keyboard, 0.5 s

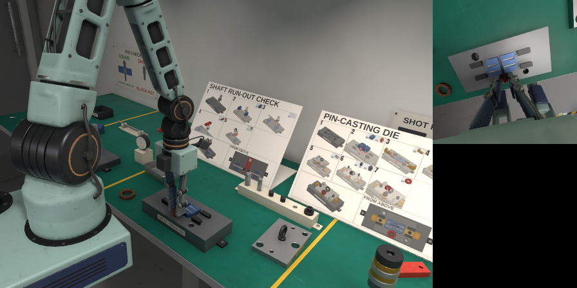R -83 530 744, 0 100 0, 75 0 -66, 19. Base. Camera 601, 2 42 91, 100 -5 0

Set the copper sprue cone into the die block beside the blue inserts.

> f10 x9
